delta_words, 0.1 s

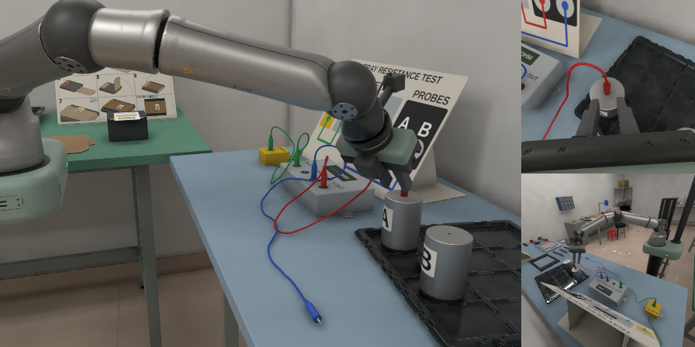R 220 264 749, 48 73 48, 75 -5 -66, 24. Camera 1192, 0 32 95, 100 0 0

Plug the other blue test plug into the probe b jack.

R left 17 up 9 near 20 tipnear 7 ccw 4 tipleft 2
